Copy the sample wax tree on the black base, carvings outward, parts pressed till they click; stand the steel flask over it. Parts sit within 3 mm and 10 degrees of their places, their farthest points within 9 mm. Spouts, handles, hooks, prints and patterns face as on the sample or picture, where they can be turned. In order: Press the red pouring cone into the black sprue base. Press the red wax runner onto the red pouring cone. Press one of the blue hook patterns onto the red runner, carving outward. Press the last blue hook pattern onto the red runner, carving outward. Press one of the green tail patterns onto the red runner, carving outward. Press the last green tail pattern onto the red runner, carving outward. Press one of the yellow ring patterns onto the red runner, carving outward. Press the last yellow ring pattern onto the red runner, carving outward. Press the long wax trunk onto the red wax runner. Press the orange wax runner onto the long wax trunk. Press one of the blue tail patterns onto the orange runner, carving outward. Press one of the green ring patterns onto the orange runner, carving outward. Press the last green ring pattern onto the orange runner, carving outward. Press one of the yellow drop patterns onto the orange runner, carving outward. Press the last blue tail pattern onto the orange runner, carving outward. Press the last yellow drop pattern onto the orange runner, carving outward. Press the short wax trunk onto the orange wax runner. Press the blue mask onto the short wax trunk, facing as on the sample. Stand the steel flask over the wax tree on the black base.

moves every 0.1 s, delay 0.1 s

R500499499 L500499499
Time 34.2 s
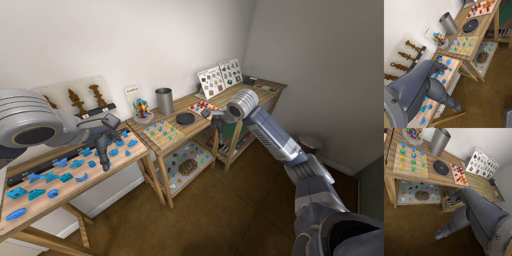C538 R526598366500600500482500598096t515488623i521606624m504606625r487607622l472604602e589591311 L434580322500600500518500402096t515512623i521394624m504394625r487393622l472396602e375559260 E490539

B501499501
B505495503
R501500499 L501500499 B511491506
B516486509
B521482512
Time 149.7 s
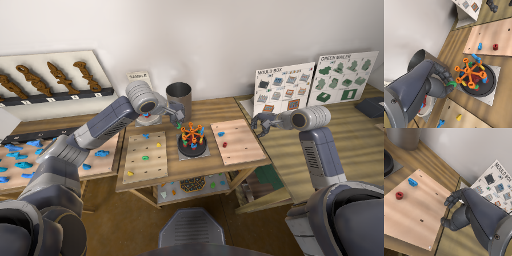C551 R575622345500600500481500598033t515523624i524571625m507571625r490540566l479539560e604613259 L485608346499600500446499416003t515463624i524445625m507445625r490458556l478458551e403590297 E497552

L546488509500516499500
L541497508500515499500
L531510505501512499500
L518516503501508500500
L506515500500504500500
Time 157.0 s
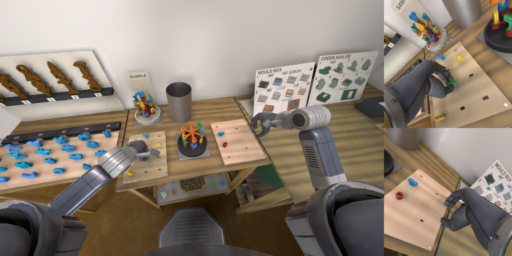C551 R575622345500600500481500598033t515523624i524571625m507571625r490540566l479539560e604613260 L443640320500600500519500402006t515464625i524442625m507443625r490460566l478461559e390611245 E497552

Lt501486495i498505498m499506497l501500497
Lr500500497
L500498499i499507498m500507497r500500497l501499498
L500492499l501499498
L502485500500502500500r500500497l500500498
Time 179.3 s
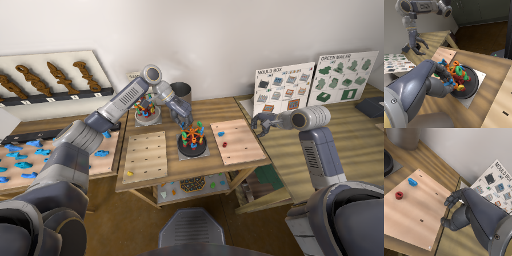C551 R575622345500600500481500598033t515523624i524571625m507571625r490540566l479539560e603613259 L487614347502600499406502535007t515463624i523441625m505441625r490457556l478458550e413584307 E497552

Lt500507500i500494500m501495500r500502504l501502502
Li501497501m501497501r500501504l501502505
L499499499m501498501r500500505l501501504
Lr500501505l501501506
L499498499r500501505
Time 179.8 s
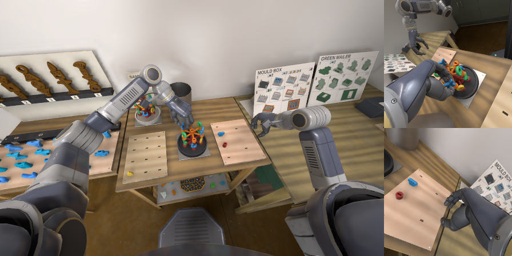C551 R575622345500600500481500598033t515523624i524571625m507571625r490540566l479539560e604613259 L487614347502600499406502535019t515470624i523436625m506436625r490458561l478460555e413584307 E497552

L499493499r500502503
L498487498501501500500r500500502
L491482492501505500500l500500501
L482481485500510500500
L471492477500514500500e484497492
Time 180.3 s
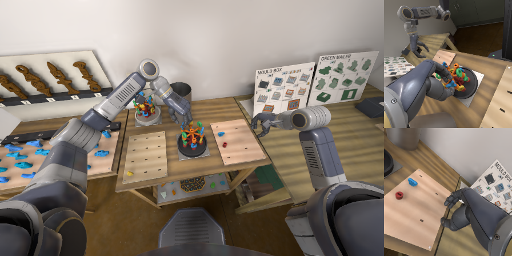C551 R575622345500600500481500598033t515523624i524571625m507571625r490540566l479539560e603613259 L485608345502600500408502540019t515470624i523436625m506436625r490460566l479461559e412582307 E497552

L464505471500517500500t500503500i500497500m500497500e479505486
L461513468500519500500e475504482
L461516468500520501500e472492482
L462517469500519501500e469483480
L462517469500519500500e470479479
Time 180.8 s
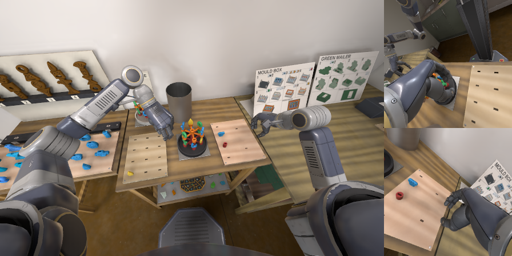C551 R575622345500600500481500598033t515523624i524571625m507571625r490540566l479539560e604613259 L466612330501600500426501568025t515473624i523433625m506433625r490460566l479461560e400581299 E497552

L462517468500519500500e472476478
L462517469500519500500e476476479
L462517469500519501500e480480479
L463517469499519501500e482479479
L463519470500519500500e485478480
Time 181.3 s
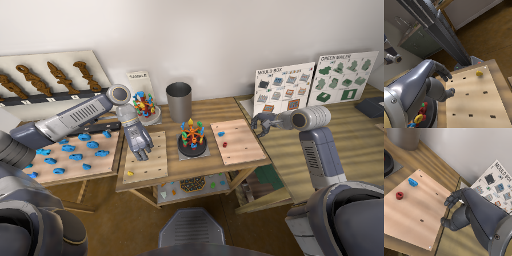C551 R575622345500600500481500598033t515523624i524571625m507571625r490540566l479539560e604613259 L445622313500600500455500589025t515473624i523433625m506433625r490460566l479461560e385570286 E497552

L465521472500518500500e488480482
L473524478500515500500e493491488
L482528485500511500500e496504492
L491527492500506501500e500510499
L498524497
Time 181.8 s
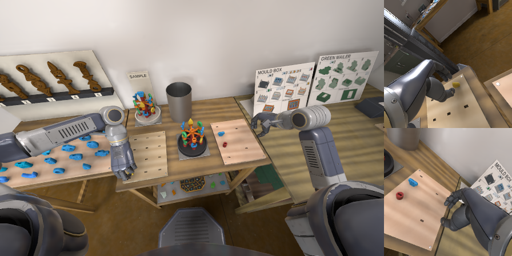C551 R575623345500600500481500598033t515523624i524571625m507571625r490540566l479539560e604614259 L431636301501600500481500598025t515473624i523433625m506433625r490460566l479461560e379564277 E497552

L500517499
L501510499500500500500
hold
hold
hold
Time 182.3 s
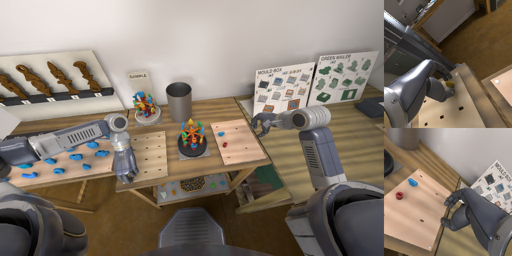C551 R575622345500600500481500598033t515523624i524571625m507571625r490540566l479539560e604613259 L431642301500600500481500598025t515473624i523433625m506433625r490460566l479461560e379568278 E497552

Lt500496500i500505500m500505500
L499500500
Li500505500m500505500
Lt500497501i500505500m500505500
Li500505500m500505500
Lt500496500i500505500m500505500
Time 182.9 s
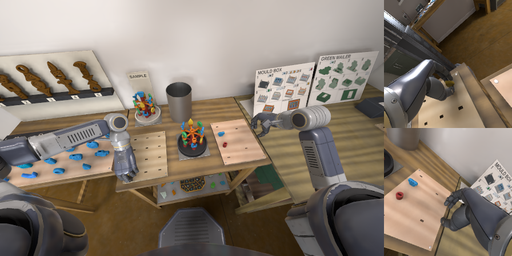C551 R575622345500600500481500598033t515523624i524571625m507571625r490540566l479539560e604613259 L431642301500600500481500598015t515469624i523439625m506439625r490460566l479461560e379568278 E497552

Lt500494500
Lt500496499m500502499
Lt500492498i500503499m500504498r500500499l500499499
Lt501488496i499506498m499506497r500500497l501500497
Lt501487495i499507497m499507497l501500497
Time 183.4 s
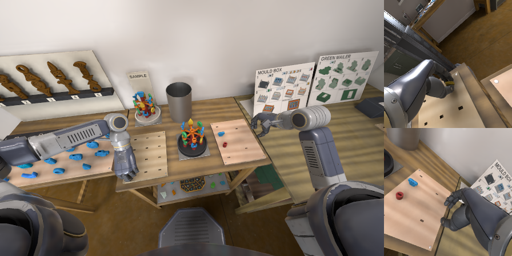C551 R575622345500600500481500598033t515523624i524571625m507571625r490540566l479539560e604613259 L431642301500600500481500598006t515464624i524444626m506444625r490460565l479461559e379568278 E497552

Lt501487495i498508497m499508497r500500497l501499497
L500496499r500500497l501500497
L500489499l500500498
L508481503r500500497l500500498
L520474508e508490516
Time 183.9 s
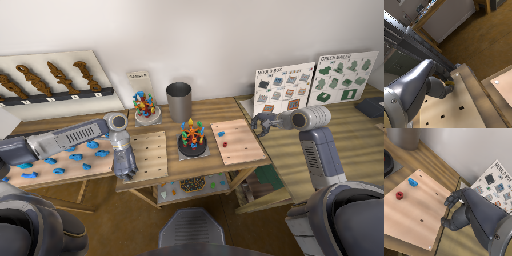C551 R575622345500600500481500598033t515523624i524571625m507571625r490540566l479539560e604613259 L431640301500600500481500598004t515463624i523445625m506445625r490460561l479461555e379567277 E497552

L532470512m500506497r500499497l500499498e515487527
Re501500500 L540471516e521490533
L544473518e527493536
L545474518r499499499l500499499e529492535
L545475517e533493533
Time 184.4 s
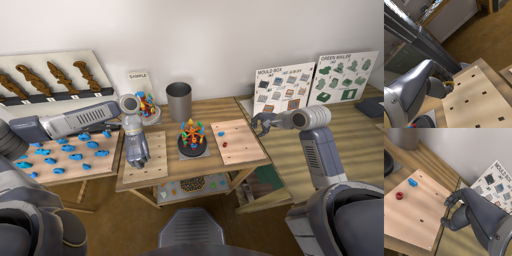C551 R575622345500600500481500598033t515523624i524571625m507571625r490540566l479539560e604613259 L448625309500600500482500598004t515463624i523445625m506445625r490459557l479460552e388561291 E497552

L544474517e535492531
L544475518t501487496r500499499l500499499e538490529
L544475518e539490526
L545475518e541490523
L544476518e543489520
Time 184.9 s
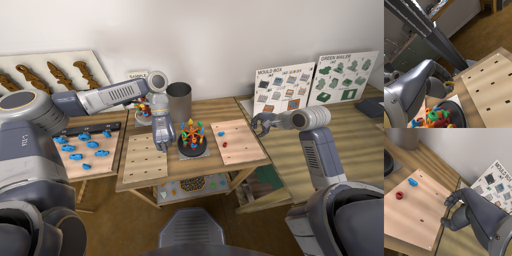C551 R575622345500600500481500598033t515523624i524571625m507571625r490540566l479539560e604613259 L473611319500600500481500598004t515464624i523445625m506445625r490458556l478458551e407556308 E497552

L545480518e547492518
L547487519e551498516
L540501516e544503511
L527519510e532509507
L513526505
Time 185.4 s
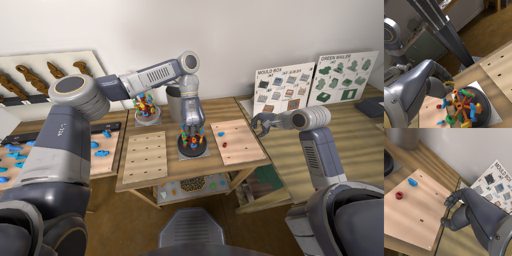C551 R575622345500600500481500598033t515523624i524571625m507571625r490540566l479539560e604613259 L495603329500600499481500598004t515464624i523445625m506445625r490457556l478458551e432554317 E497552

L504521502
L499511499
L498504498
hold
hold
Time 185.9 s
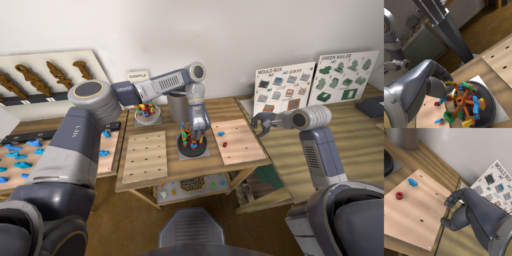C551 R574622345500600500481500598033t515523624i524571625m507571625r490540566l479539560e604613259 L501612332500600500481500598004t515464624i523445625m506445625r490457556l478458551e436558318 E497552

hold
hold
hold
L498499499
hold
hold
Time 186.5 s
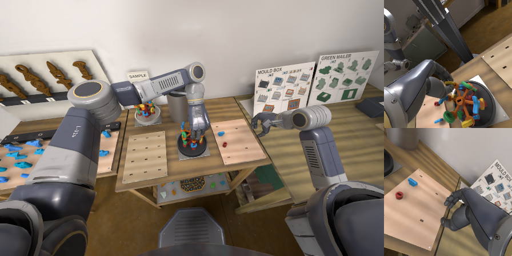C551 R575622345500600500481500598033t515523624i524571625m507571625r490540566l479539560e604613259 L501612332500600500481500598004t515464624i523445625m506445625r490457556l478458551e436558318 E497552

hold
L499502497
L499504497500501500500
L498505497
L499505498
L499505499
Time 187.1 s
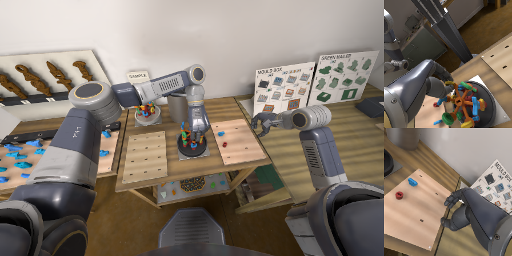C551 R575622345500600500481500598033t515523624i524571625m507571625r490540566l479539560e604613259 L501614331500600500482500598004t515464624i523445625m506445625r490457556l478458551e436559318 E497552

L499505499
hold
L499501498
hold
hold
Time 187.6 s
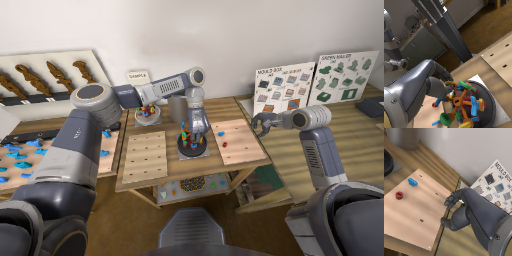C551 R575622345500600500481500598033t515523624i524571625m507571625r490540566l479539560e604613259 L501616331500600500482500598004t515464624i523445625m506445625r490457556l478458551e436560318 E497552

L499503499t501484495i499509497m500508496
L499507499t503474489i498514495m499513493l501501501
L499509499t503469485i497516493m499515491
L499510500t504468485
L499509500m501515492
Lt505468484m504514493l500499499
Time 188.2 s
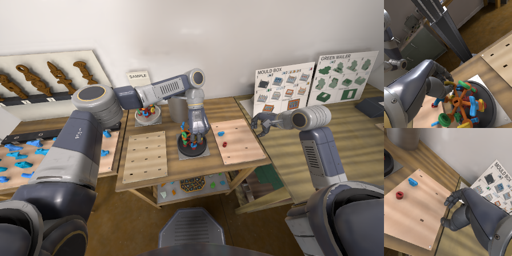C551 R575622345500600500481500598033t515523624i524571625m507571625r490540566l479539560e604613260 L501617331500600500482500598002t514463624i523446625m501447624r490457556l479459551e436561319 E497552

hold
hold
L499503500t503476490i497512495m501512494e500497500
L498498500t501492497i499504498m501504498
L499499499t500501500i500499500m499500500
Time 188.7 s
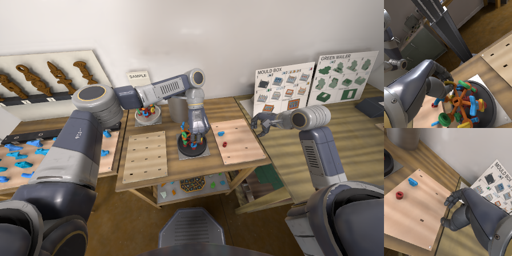C551 R575622345500600500481500598033t515523624i524571625m507571625r490540566l479539560e604613260 L501617331500600500482500598002t515463624i523445625m504446625r490457556l478458551e436560318 E497552

Lt500502500i501498500m499498500
Lt500503500i500497500m499497500
Lt500503500i500496500m499496500
Lt500506500i500493500m501494500r500500503l500500503
L499499499t500504500m502494500r500501504l500501504
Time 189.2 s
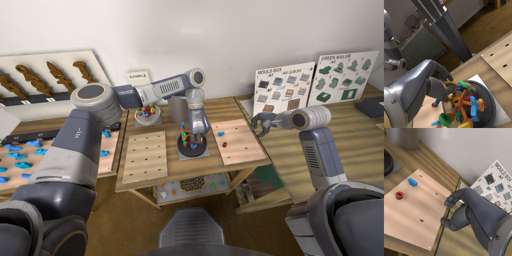C551 R575622345500600500481500598033t515523624i524571625m507571625r490540566l479539560e604613259 L501617331500600500482500598010t515467624i523441625m503442625r490457556l478458551e436560318 E497552

Lr500502507l501503506
L499498499l500502503
L499493499m501499500r500499503l500500502
L498486499500499500500r500500502l500500502
L494478499500493500500r500500502
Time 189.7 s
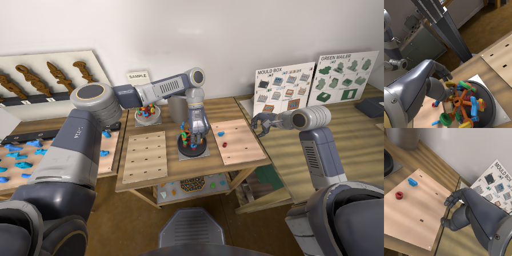C551 R575622345500600500481500598033t515523624i524571625m507571625r490540566l479539560e604613259 L501616331500600500482500598020t515471624i524436625m506436625r490459563l478460556e436559318 E497552

L488474499500486500500r500501502
L476481500500476500500l501500501e459489490
L465492500500467500500e442493482
L460499500500462500500e437498475
L461502500500461499500l500501501e441500470
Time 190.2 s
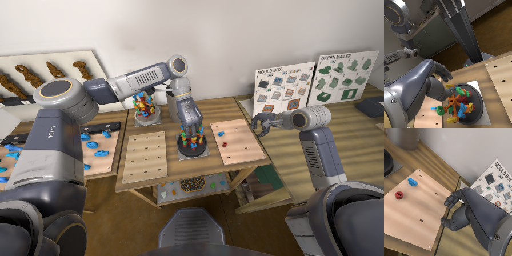C551 R574622345500600500481500598033t515523624i524571625m507571625r490540566l479539560e603613259 L491606331499600500450500586020t515471624i524436625m506435625r490460566l479460559e418555313 E497552

L462503501500461499500e446499465
L462503501500462500500e450496460
L462503500500462500500e456494457
R499499499 L462504500500462500500e461492454
R494497498 L462504501500461500500e467492453
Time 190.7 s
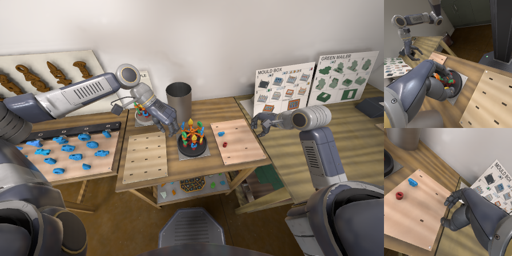C551 R575622345500600500481500598033t515523624i524571625m507571625r490540566l479539560e604613259 L471608332500600500405500530020t515471624i524436625m506435625r490460566l478461560e390552292 E497552

R487495497 L462503501500461500500e473487452
R473501494 L462504500500462500500e480484454
R460509492 L462504501500462500500e483491455
R452515490 L462504501500462500500e487494458
R450518490 L463504501500462500500e490495461
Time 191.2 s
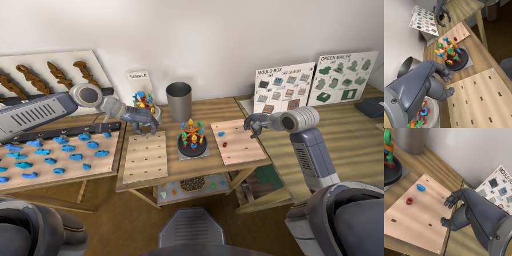C551 R564623343500600500481500598033t515523624i524571625m507571625r490540566l479539560e602615262 L450610333500600500409500459020t515471624i524436625m506435625r490460566l478461560e376547267 E497552

R454521491 L463505500500462500500e495493467
R461523492 L464506500500462500500e498492473
R475524494 L466507501500463500500e499495480
R488524497 L470508501500466500500e498506487
R496518499 L479509500500474500500e498509494
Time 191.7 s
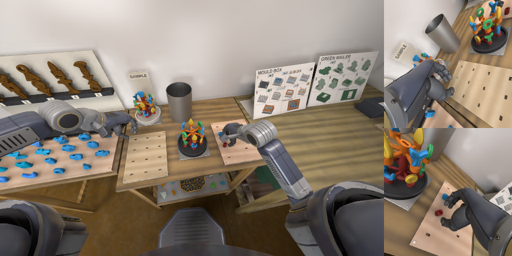C551 R542635339501600500481500598033t515523624i524571625m507571625r490540566l479539560e592622263 L430614334500600500458500409020t515471624i524436625m506435625r490460566l478461560e373543249 E497552

R499511499 L489508500500484501500e499505501
R501506499 L496504500500492501500
hold
hold
hold
